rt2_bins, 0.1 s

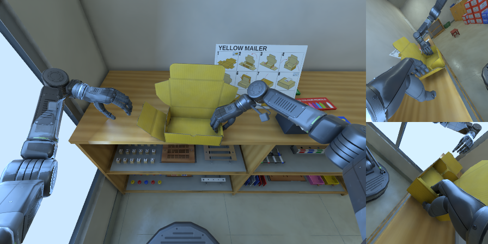R 515 -164 27, 0 8 -100, -13 99 8, 2, tips 16 42 121, 20 61 125, 5 58 124, -11 56 120, -28 58 109. L 514 248 128, 0 -38 -93, -3 93 -38, 60, tips 15 -10 124, 21 -84 125, 4 -85 125, -13 -85 122, -28 -87 109. Base. Head 0 47. Camera 87 1 571, 66 0 -75, 0 -100 0

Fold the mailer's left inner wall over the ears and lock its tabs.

0 128 128 128 128 128 128 255 128 127 129 128 128 128 128 128 128 128 128 128 128 128 128 128 132 114 128 126 126 97 128 128 128 128 128 128 128 128 128 128 128 128 128 128 128 128 128 128 128 128
